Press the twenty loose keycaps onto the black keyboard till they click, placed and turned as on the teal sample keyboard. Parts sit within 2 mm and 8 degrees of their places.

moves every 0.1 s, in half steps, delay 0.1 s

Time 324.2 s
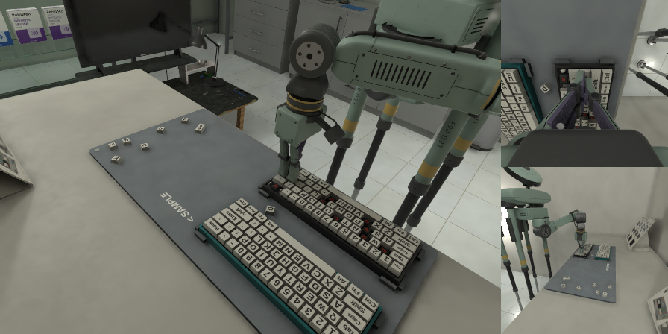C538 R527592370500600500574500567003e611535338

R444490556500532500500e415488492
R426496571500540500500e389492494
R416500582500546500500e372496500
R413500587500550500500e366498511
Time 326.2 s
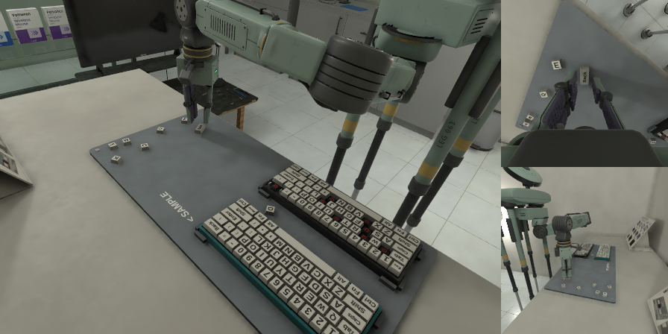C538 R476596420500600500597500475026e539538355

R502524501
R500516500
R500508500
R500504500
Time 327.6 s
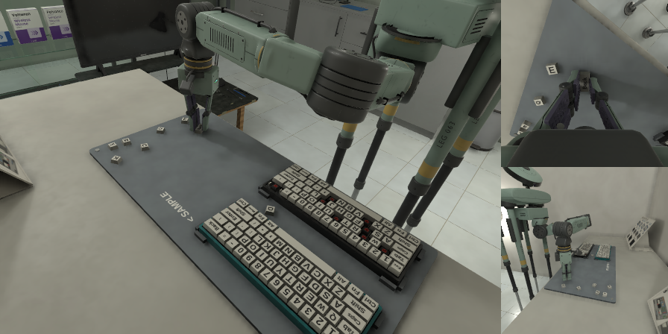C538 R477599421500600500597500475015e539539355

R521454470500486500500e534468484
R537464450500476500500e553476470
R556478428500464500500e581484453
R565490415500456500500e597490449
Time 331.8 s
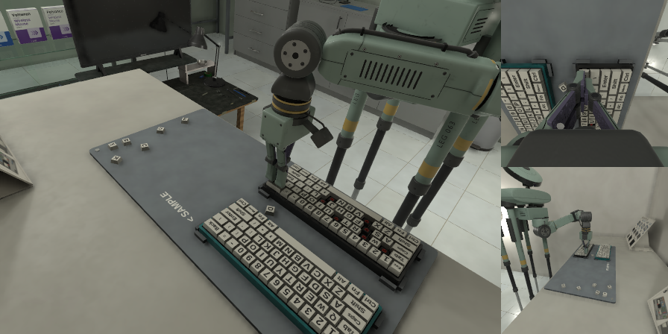C538 R521592363500600500572500569000e608535337

R500518500
R500522500
R500520500
R500526500
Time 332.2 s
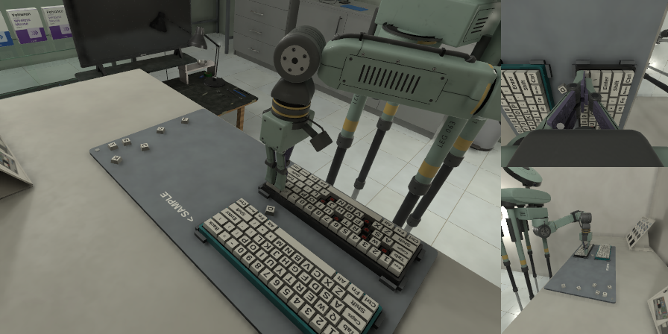C538 R521594363500600500572501569000e608537337

R500528500
R500528500
hold
hold
R500508500e504496502
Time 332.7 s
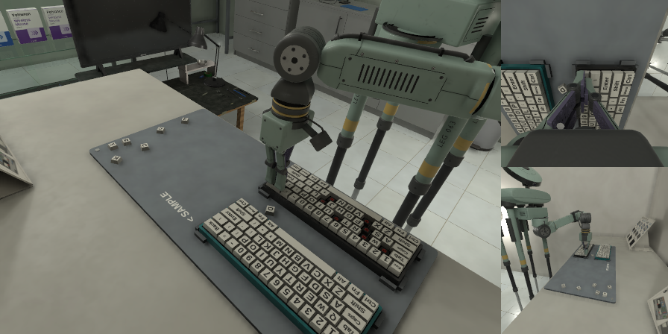C538 R521594363500600499572501569000e607537337

R496488503503498499520
R485480519502494501500
R469480540502490501500
R448490561500482500500e428474502
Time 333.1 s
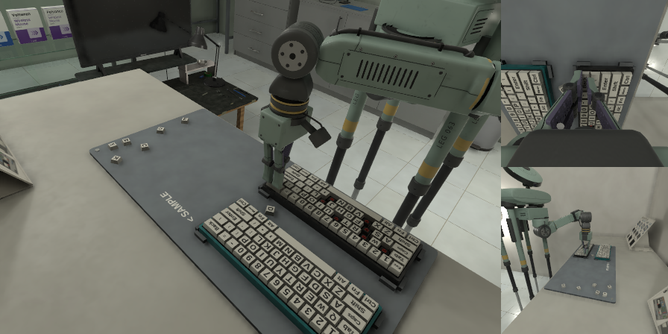C538 R519591365500600500570500571016e603534337

R431498579500476500500e401474505
R426500589500474500500e386502503
R423500594500472500500
R420500595500470500500
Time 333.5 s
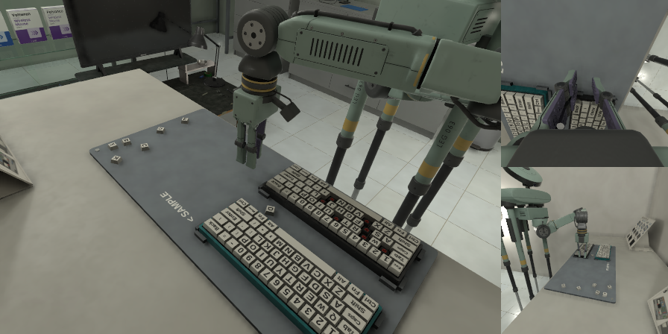C538 R504591383500600500556500583026e579531339

R420500595502470501500e379510529
R420502595501472503500e382520535
R420504595499472502500e388504550
R418504599499470502500e393490565
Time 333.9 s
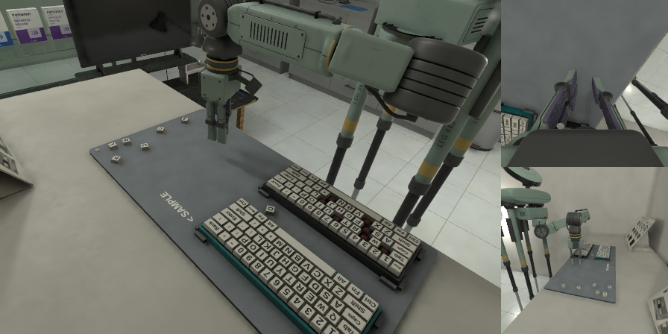C538 R484591406501600500534500594026e552532348

R423502594501472503500e405488569
R428502586502474501500e418494566
R440502567502478501500e437498556
R457502549501484503500
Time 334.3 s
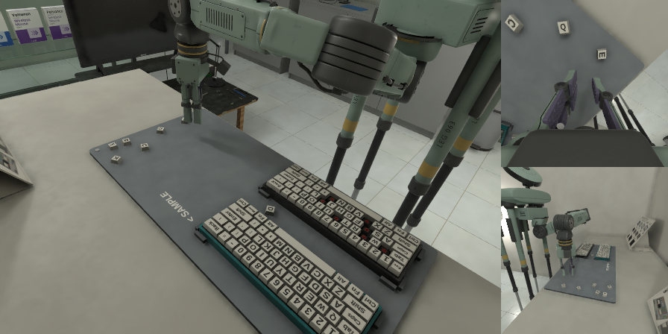C538 R470592423501600500517500599026e534531362

R471502532501490503500
R488502514
R495500504
hold
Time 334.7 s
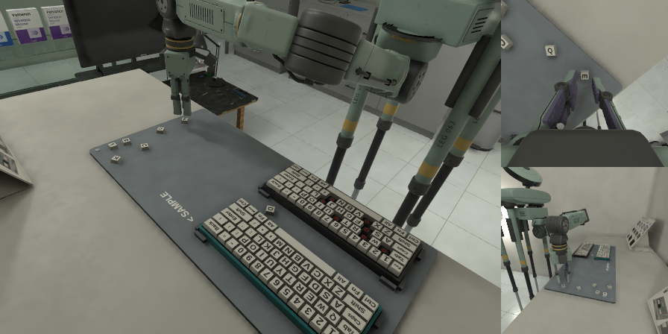C538 R465592429501600500511500599026e530531366

hold
hold
R501516498
R500530500
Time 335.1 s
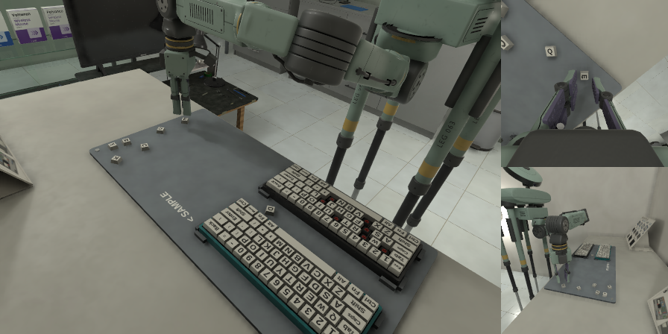C538 R465594429500600500511500599026e530532366

R500534500500498500500
R500526500
R500516500
R500508500
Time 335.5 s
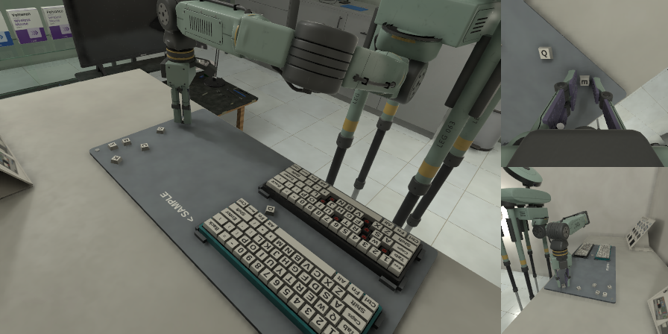C538 R465599429500600500510500599026e529535365

R500504500
hold
R500500500500500500487
hold
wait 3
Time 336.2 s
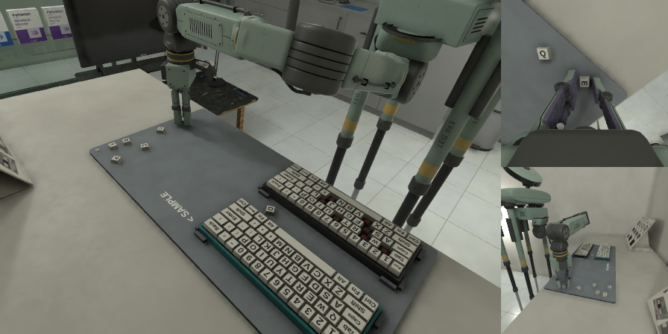C538 R465599429500600500510500599026e529535365

hold
hold
hold
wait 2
R502478496500498500500e506482501
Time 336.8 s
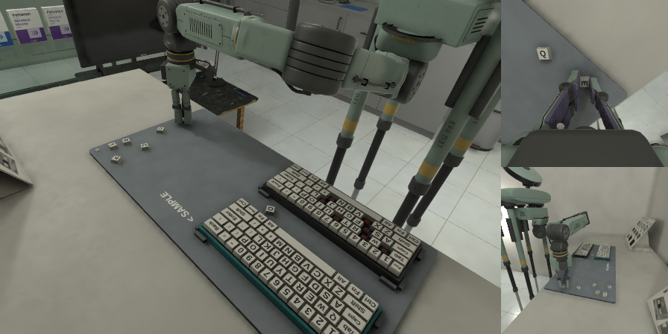C538 R465599429500600500510500599015e529535365

R509458491500494500500e515470497
R527454472500480500500e530478478
R546464450500464500500e547502453
R567476428500450500500
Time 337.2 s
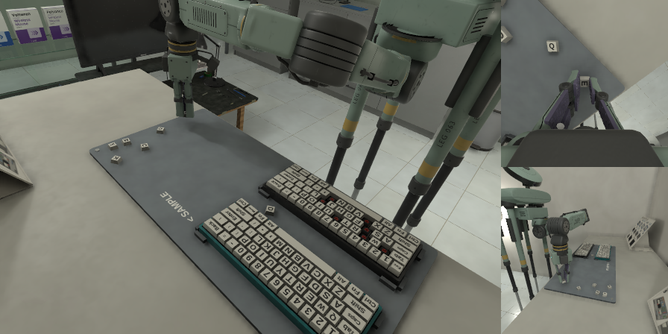C538 R469591425500600500499500600015e536532360

R581490415500440500500
R587498409499434497500
R587500409499434497500e607514435
R589500405501432498500e617516441
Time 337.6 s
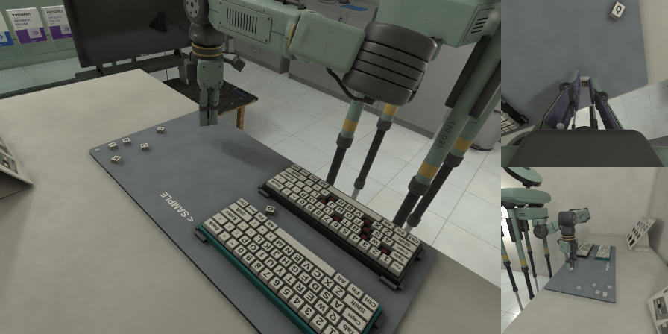C538 R486589407499600500456500590015e558531345

R589502405501432498500e625502455
R590502403499432497500e629492469
R585500408499434497500e630490480
R588502407499432497500e633492491
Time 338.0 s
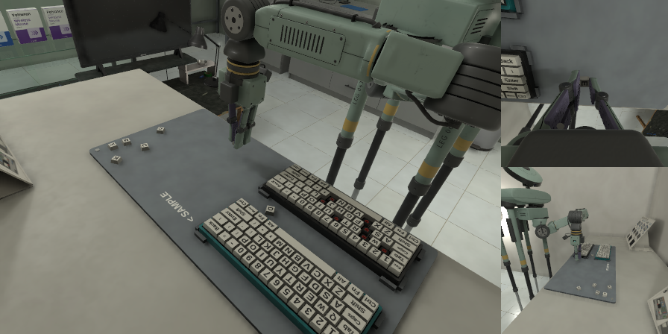C538 R508589384499600500415499552015e586531338

R589502405501432498500e634496501
R585500408500434500500e628498512
R589502405498434499500e625500521
R588502407499434497500e613498531
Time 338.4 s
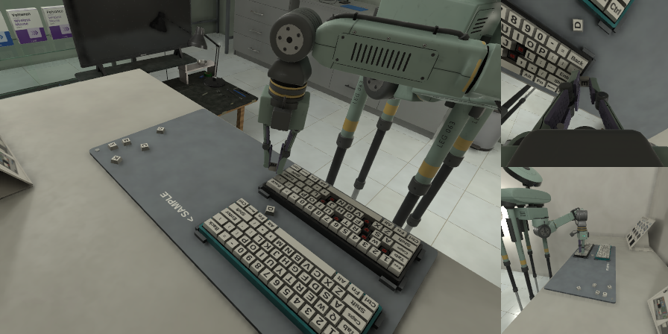C538 R525589366499600500400499509015e615531340

R586502410501434498500e603498537
R588502407501432498500e599500541
R585504408498436499500e584498542
R578504417498442499500e567498539
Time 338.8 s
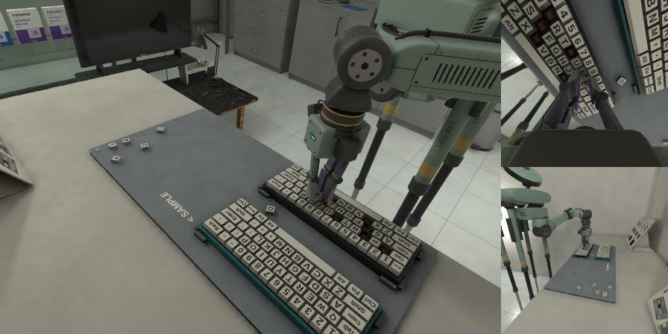C538 R544590346499600501408500460015e637531349

R562502434499452497500e547498531
R545502452499466497500e530498521
R529500468498478499500e517496514
R514500483498488499500
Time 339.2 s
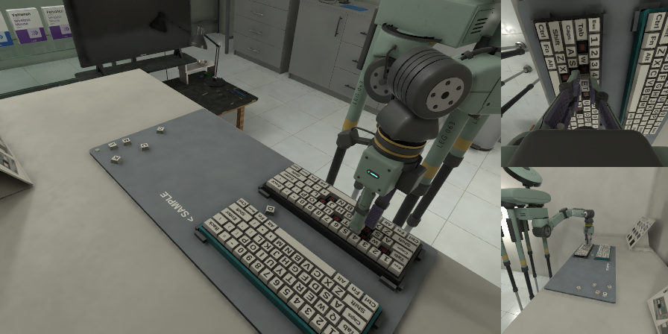C538 R556590333500600500426500433015e645531354

R503500495
hold
hold
hold
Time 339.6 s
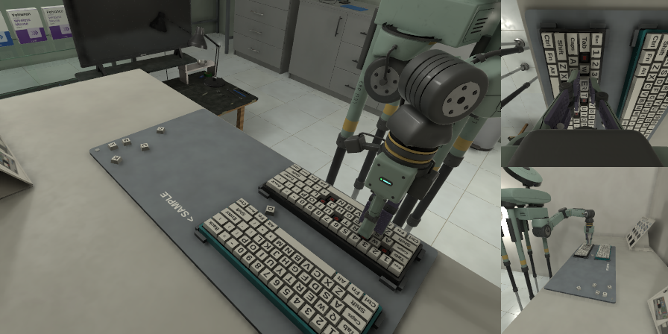C538 R557590332500600500428500430015e645531354

R500506500
R500512500
R500514500
R500510500
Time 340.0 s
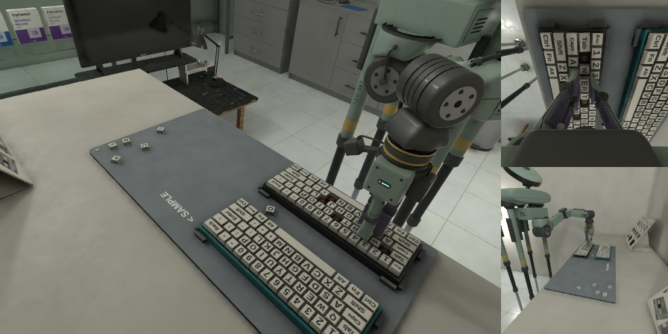C538 R558593332500600500428500431015e645532354

R500506500
R500504500500500500505
hold
hold
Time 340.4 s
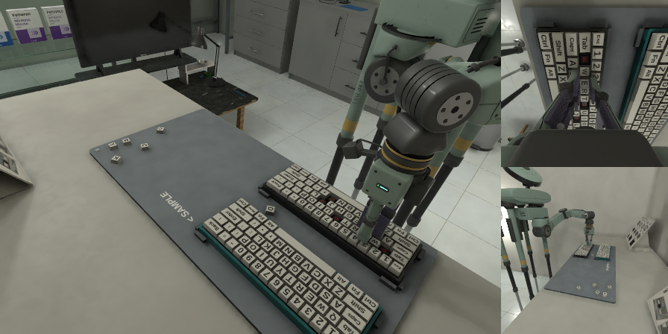C538 R558593332500600500428500431020e645532354

hold
R500498500
R500494500
R500490500
hold
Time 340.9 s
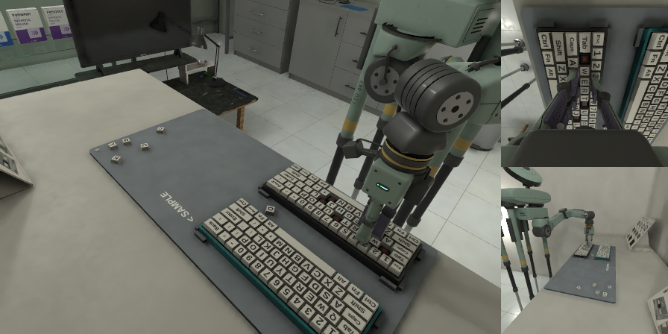C538 R557592332500600500428500431021e645532354

R500498500
R500500500500500500479
hold
hold
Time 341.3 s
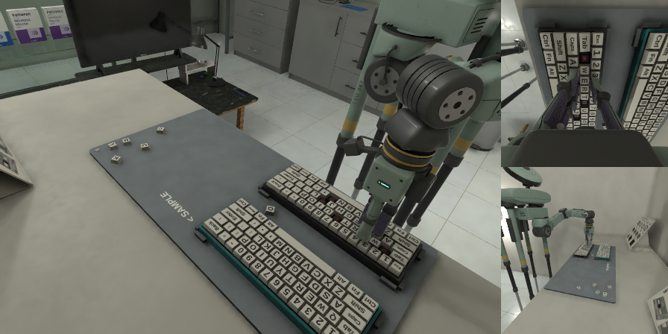C538 R557592332500600500428500431015e645532354

hold
hold
hold
R500502500
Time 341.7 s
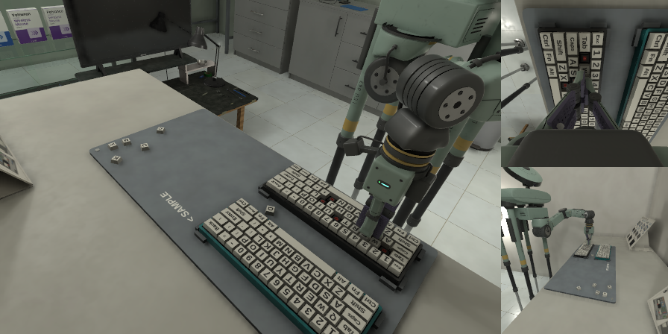C538 R557592332500600500428500431000e645532354

R500510500
R500518500
R498520499
R500520500
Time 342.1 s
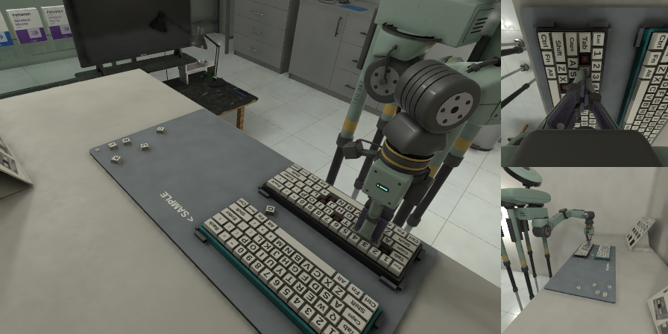C538 R558594332500600500428500431000e645533353

R500524500
R500528500
hold
hold
R498506499
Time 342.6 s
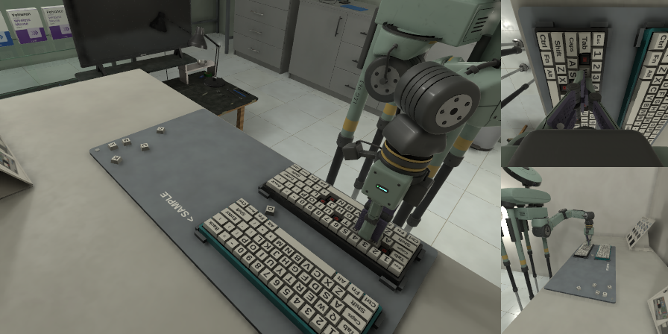C538 R558594332500600500428500431000e645533353

R496488503502500501520e500490504
R480480516500504500500e486482497
R459480532500510500500e469482485
R433490552500516500500e447486471
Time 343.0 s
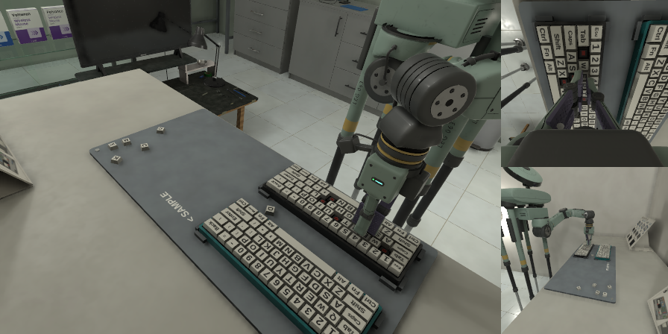C538 R553591335500600500426500433013e642531352

R414496569500520500500e427506455
R402498578500522500500e409520445
R398500581500524500500
R397502583500524500500
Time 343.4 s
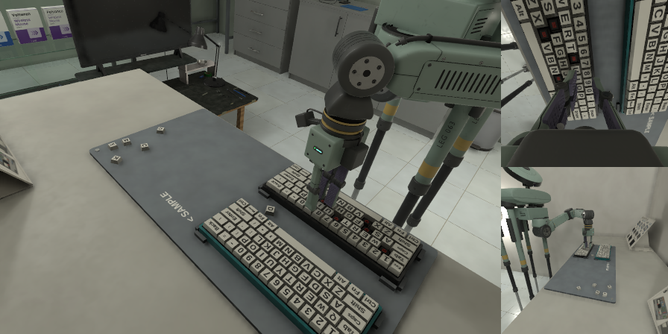C538 R530591353501600500414500448026e622532342

R397502583500524500500
R397500583502524501500e376488484
R398500581501524503500e378488494
R398500581501524503500e375492504
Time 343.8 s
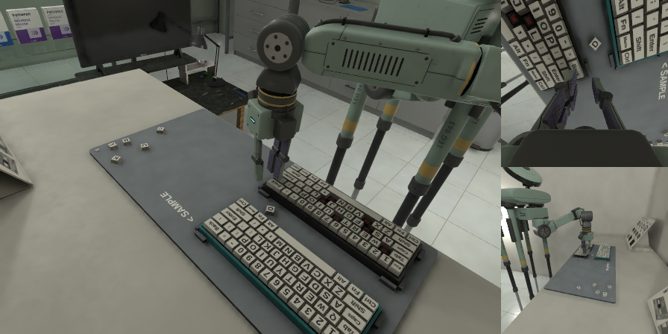C538 R507591372501600500406501465026e594529338

R396500580501524503500e371498513
R395502582502524501500e371502522
R394502583499524502500e372504532
R397502583499524502500e378506542
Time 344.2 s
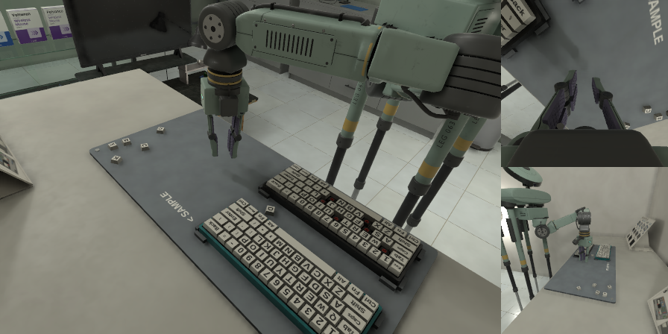C538 R488591387501600500402501480026e566529343

R395502582501524503500e383510550
R397504578501524503500e388516557
R397504578501524503500e393516566
R408502571501522503500e411512565
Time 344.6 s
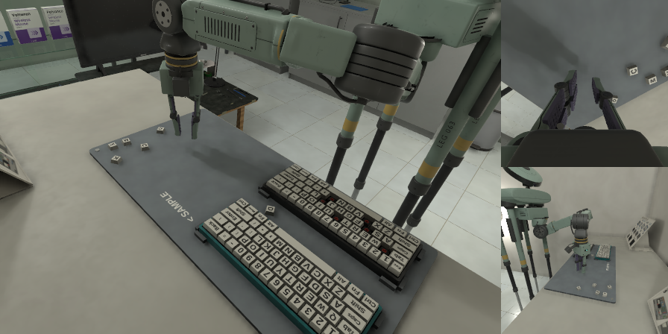C538 R463592407501600500400501500026e540532356

R424502559499518502500
R446502541499512502500
R462502527501508503500
R481500510
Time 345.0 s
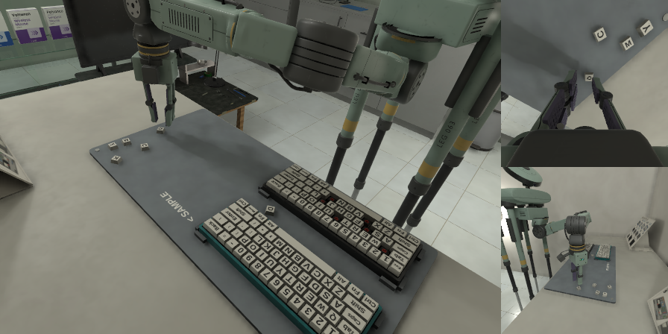C538 R452592416500600500400500509026e528535367

hold
hold
R501500498500500500500
hold
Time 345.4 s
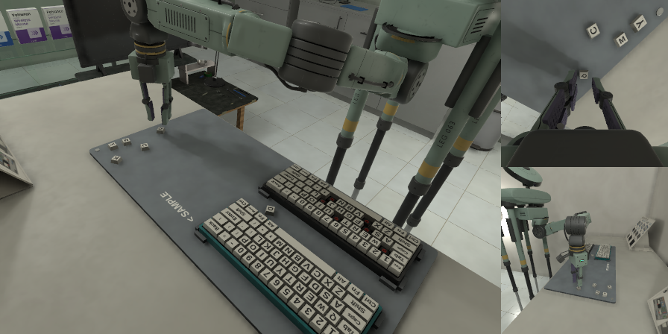C538 R452592416500600500400500509026e528535367

hold
R501516498
R501532498
R501534498
R501524498
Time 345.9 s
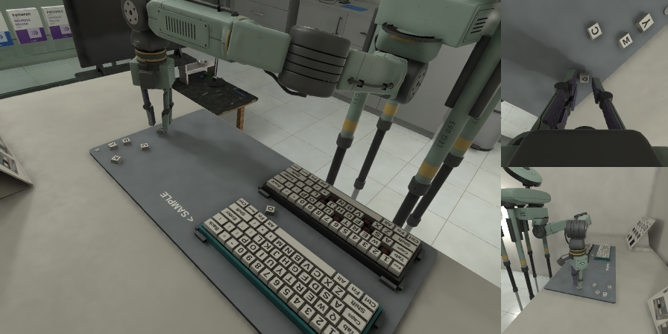C538 R452597416500600500400500509026e528537366

R500516500e500500500
R500510500
hold
hold
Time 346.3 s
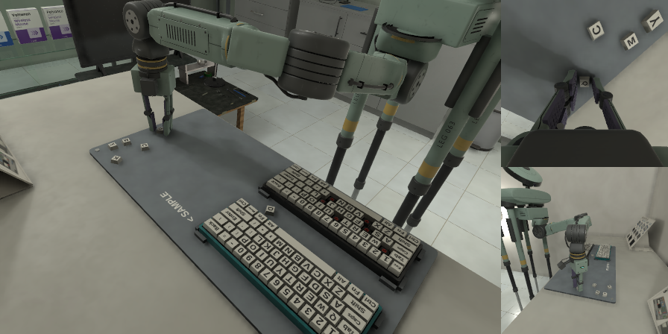C538 R452599415500600500400500509026e528538366

R500500500500500500487
hold
hold
hold
hold
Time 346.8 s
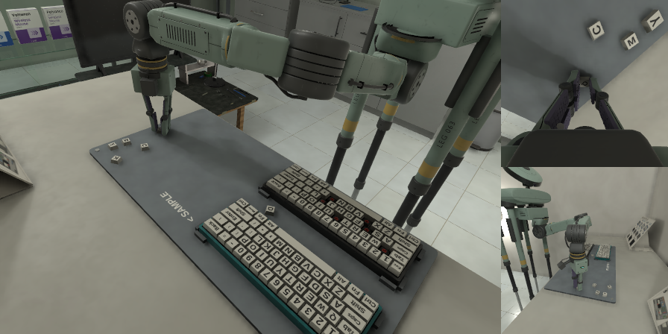C538 R452599416500600500400500509016e528538366

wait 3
R504478497
R511458492500498500500
R530454475500494500500
R551462457500490500500
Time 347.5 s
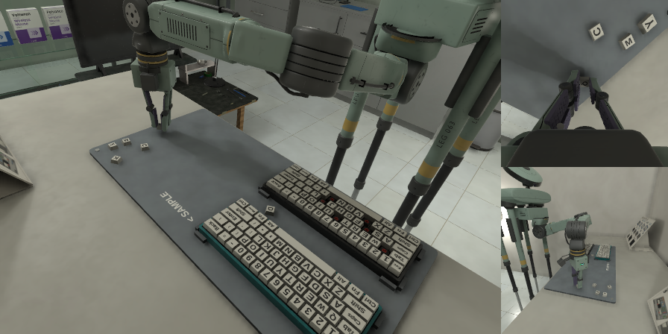C538 R454594414500600500400500508016e531534364

R571478441500484500500e572474444
R588490428500480500500e590476436
R595498422501478498500e602482435
R598500422501478498500
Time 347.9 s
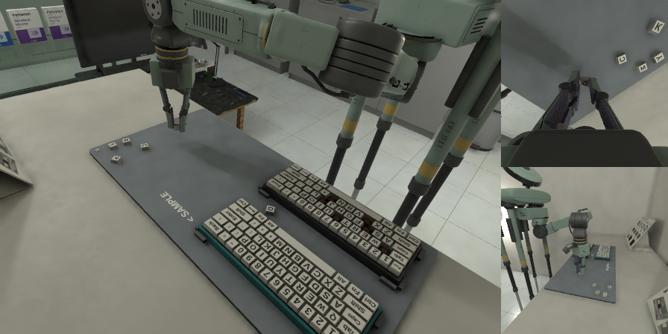C538 R470589400499600500400499495016e550530350

R595500422501480498500
R595500422501480498500
R599502420499478497500e618496465
R599502420499478497500e621494475
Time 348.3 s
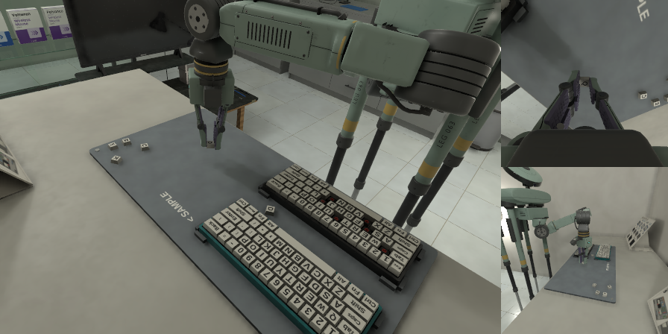C538 R491589384499600500402499480016e575529340

R598500422501478498500e623498484
R595502422501478498500e619506491
R594502422501480498500e617510499
R596502421501480498500e619510508
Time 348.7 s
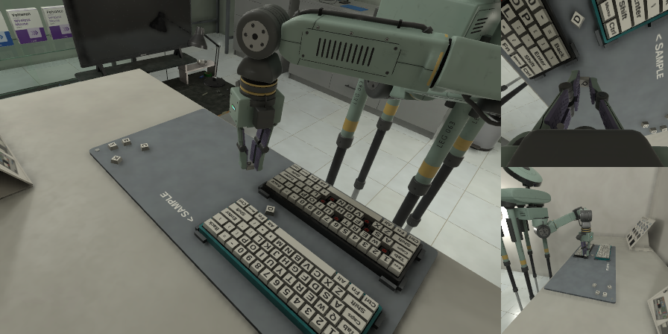C538 R515589365499600500407499462016e602530338

R599502420499478497500
R598502422498478499500
R595502422498478499500
R596502421501478498500e597512535
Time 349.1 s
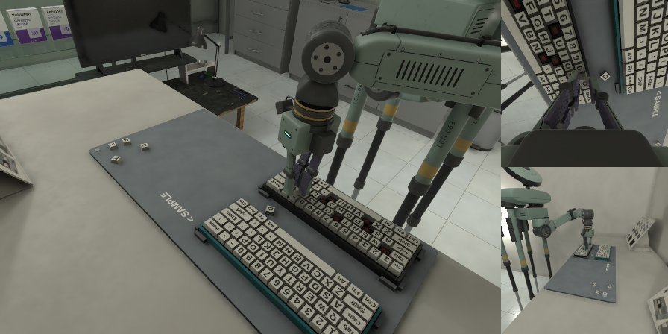C538 R536590348499600500415499448016e627534343

R596502421501480498500e590510540
R594502424499480497500e576510540
R586502431498480499500e564512538
R570502443498484499500e545508530
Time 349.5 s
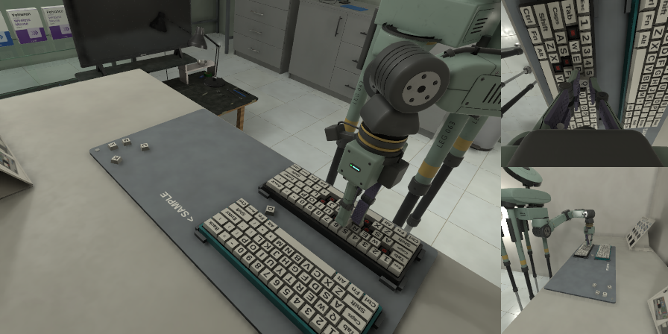C538 R556590331499600500424500435016e644537352

R550502459499490497500
R534502471501492498500
R515500485500496500500
hold
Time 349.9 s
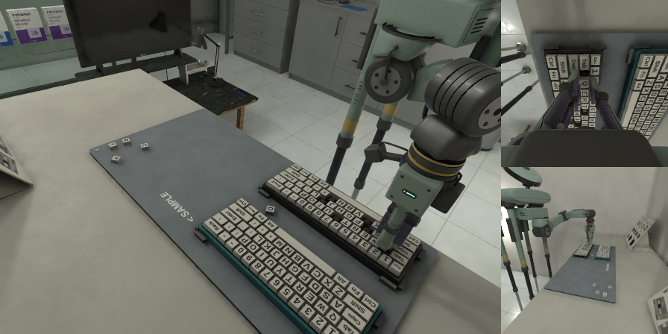C538 R564591325500600501428500431016e649538355

R500500500498500499500
hold
hold
hold
